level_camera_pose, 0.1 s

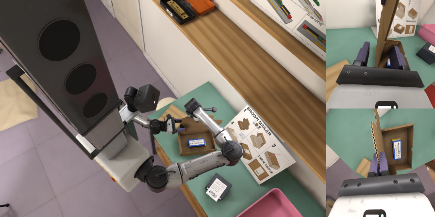R 214 1333 650, 41 91 5, 11 0 -99, 2. L 97 1415 637, 99 10 10, 10 0 -99, 52. Base. Camera 1594, -2 88 47, 100 2 0
R553833413541591505511500401002 L524854409599510510510500401052 B500500500

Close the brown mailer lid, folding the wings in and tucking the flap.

R553833413541591505511500401000 L526854410599510511511500401022
